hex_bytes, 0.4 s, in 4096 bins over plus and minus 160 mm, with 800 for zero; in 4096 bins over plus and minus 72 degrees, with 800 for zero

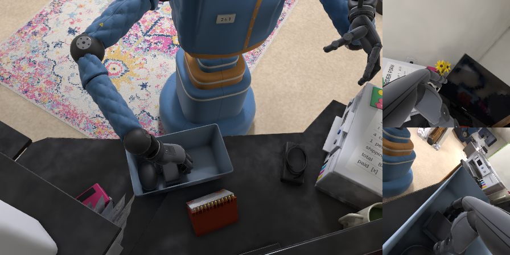R -38 977 374, -6 98 -20, 95 11 28, 59, tips 17 7 124, 27 83 125, 6 83 125, -16 83 121. L 421 651 542, -70 32 -64, -69 -6 72, 96, tips 17 13 122, 29 -106 124, 6 -107 125, -18 -107 121. Camera 1009, 2 88 47, 100 -3 0

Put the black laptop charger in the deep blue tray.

7EB8087AB91B80E7CF68C800819800800800800800800800800800800800800800800800800000800800800800800800800800800800800800
